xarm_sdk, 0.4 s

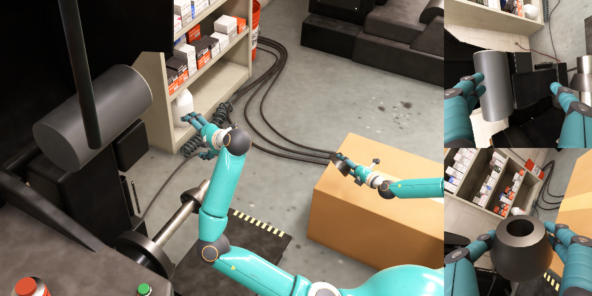R 856 -160 514, 93 32 -18, 3 -56 -83, 75, tips 0 -42 145, 12 49 146, -12 50 146. L 678 459 949, 78 36 -51, -46 -22 -86, 110, tips 0 64 146, 12 -63 147, -12 -63 147. Camera -408 598 1925, 71 -14 -69, -23 -97 -3
right.set_servo_cartesian([855.8, -160.1, 513.8, -102.4, -32.0, -64.0])
right.set_gripper_position(503)
right.move_thumb(0.0, -42.2, 145.1)
right.move_index(11.5, 49.1, 146.2)
right.move_middle(-11.5, 49.8, 146.2)
left.set_servo_cartesian([677.8, 459.4, 949.0, -120.7, -0.2, -64.8])
left.set_gripper_position(743)
left.move_thumb(0.0, 64.1, 145.7)
left.move_index(11.5, -63.3, 146.8)
left.move_middle(-11.5, -63.0, 146.8)

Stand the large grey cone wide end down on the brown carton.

right.set_servo_cartesian([871.4, -241.8, 481.7, -101.8, -36.7, -69.7])
right.set_gripper_position(405)
right.move_thumb(0.0, -23.2, 142.3)
right.move_index(11.5, 21.4, 143.4)
right.move_middle(-11.5, 21.1, 143.2)
left.set_servo_cartesian([676.5, 459.8, 949.9, -120.7, -0.2, -64.8])
left.set_gripper_position(741)
left.move_thumb(0.0, 64.0, 145.7)
left.move_index(11.5, -62.4, 146.6)
left.move_middle(-11.5, -63.4, 146.9)
